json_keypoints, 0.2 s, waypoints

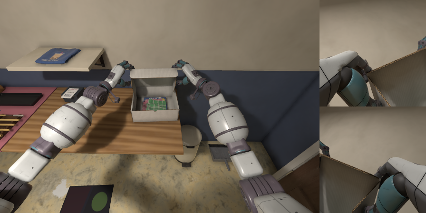R 925 -101 1054, 68 51 -53, 48 24 84, 60, tips 21 18 153, 30 99 155, 6 98 154. L 909 173 1059, 75 -41 -52, -50 18 -85, 61, tips 21 -17 153, 30 -98 154, 6 -99 154. Base. Head 0 43. Camera 164 0 1505, 73 0 -68, 0 -100 0
{"right": {"points": [843.5, -161.8, 1118.3, 905.3, -110.4, 1020.6, 944.0, -91.1, 1088.2], "thumb": [21.3, 18.1, 153.2], "index": [29.6, 99.0, 155.2], "middle": [5.7, 98.4, 154.3]}, "left": {"points": [818.6, 221.8, 1121.3, 888.4, 180.1, 1024.3, 928.6, 165.9, 1092.7], "thumb": [21.2, -17.4, 153.5], "index": [29.9, -98.3, 154.3], "middle": [6.1, -98.6, 154.5]}, "base": [0.0, 0.0, 0.000], "head": [-0.001, 0.752]}

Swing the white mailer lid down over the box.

{"right": {"points": [832.2, -162.3, 1106.8, 898.5, -109.8, 1012.9, 933.6, -91.4, 1081.1], "thumb": [23.1, 18.7, 153.3], "index": [29.3, 97.5, 155.3]}, "left": {"points": [807.4, 220.8, 1109.9, 881.4, 179.1, 1016.1, 918.4, 165.0, 1086.1], "thumb": [22.4, -17.9, 153.4], "index": [29.8, -98.0, 154.2]}, "base": [0.0, -0.1, 0.000], "head": [-0.003, 0.752]}
